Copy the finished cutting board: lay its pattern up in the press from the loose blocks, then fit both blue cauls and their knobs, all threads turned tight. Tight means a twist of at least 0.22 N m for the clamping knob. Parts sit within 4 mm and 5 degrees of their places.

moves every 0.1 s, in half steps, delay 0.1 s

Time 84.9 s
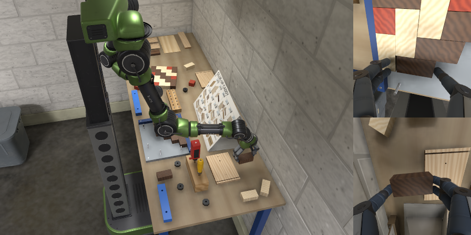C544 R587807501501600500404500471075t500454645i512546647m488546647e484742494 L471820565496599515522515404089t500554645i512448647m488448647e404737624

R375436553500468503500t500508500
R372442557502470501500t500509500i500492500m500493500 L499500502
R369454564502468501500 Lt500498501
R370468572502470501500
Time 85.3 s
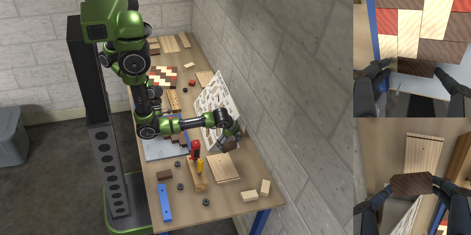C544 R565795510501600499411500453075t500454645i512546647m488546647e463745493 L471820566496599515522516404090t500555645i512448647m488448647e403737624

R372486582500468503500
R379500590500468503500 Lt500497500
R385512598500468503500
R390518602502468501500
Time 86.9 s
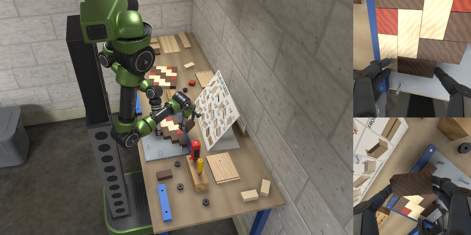C544 R516800550500600500440499420075t500454645i512546647m488546647e443742477 L471820566496599515522515404089t500554646i512448647m488448647e404737624

R492502501500498500500 L504488470t500496500
R487506503500496500500 L509466476
R486508504500494500500 L513448503500496500500t500501500
R482510503500492500500 L528454551497486500500t500503500
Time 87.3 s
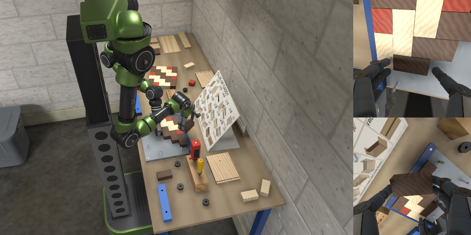C544 R515801551500600500441499419075t500454645i512546647m488546647e443742476 L472818563496599515522516404086t500550646i512448647m488448647e406737625

R478510505500490500500 L541472592496478499500
R469512506501488498500 L551490618497474497500
R464512510501484498500 L555496626497472497500
R453516511500480500500 L560498630497470497500
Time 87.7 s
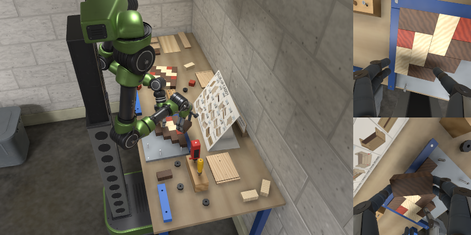C544 R511803552500600500446500416075t500454645i512546647m488546647e443742474 L478811576495599512533513406088t500553646i512448647m488448647e397736615

R443520513502474501500 L565500637497468497500
R432522517502470501500 L567500644500468497500t500492500i500509500m500508500
R421518521502464501500 L569500648500468497500t500489500i500512500m500512500
R410514525500460500500 L567500649500468497500t500489500i500512500m500512500
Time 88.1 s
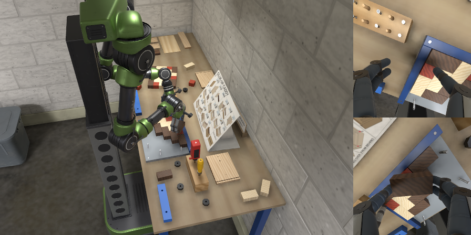C544 R502806554500600500459500409075t500454645i512546647m488546647e443741470 L489811599494600508550510414086t500552646i512449647m488449647e401738594

R403510528500456500500 L566500651498468496500t500494500i500505500m500505500
R398506528500454500500 L565498649498468496500t500493499i500506500m500506500
R392502529502452501500 L566498648500466497500t500497500i500503500m500503500
R389500529502452501500 L566498648500466497500t500494499i500505499m500505499
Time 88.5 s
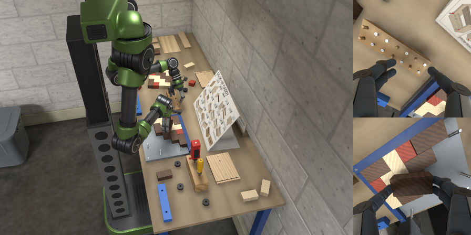C544 R485808559501600500484500401075t500454645i512546647m488546647e447740464 L502811626495600505566507426064t500541646i512460647m488460647e420743591

R388500531500452503500 L567498646500466497500t500483497i500513498m500513498
R402508526500458503500 L567498646498468496500t500495500i500503500m500503500
R425520519500468503500 L567498646499468494500t500504501i500498501m500498501
R454524509500480503500 L564498647499468494500
